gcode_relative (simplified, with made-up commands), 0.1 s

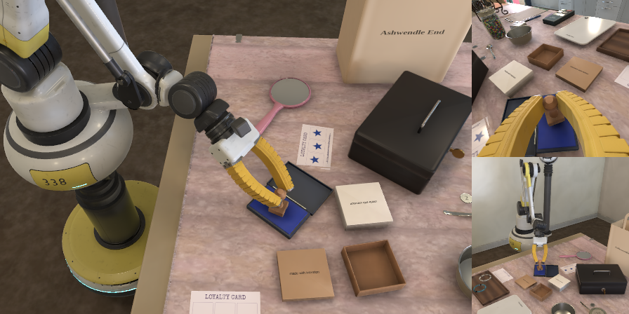R 389 505 68, 57 57 -59, 70 -71 0, 20. Camera 789 372 739, -60 7 -79, 14 99 -2

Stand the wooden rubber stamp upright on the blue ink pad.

G91 G1 X0.0 Y0.0 Z0.0 A0.0 B0.0 C0.0 S55.3
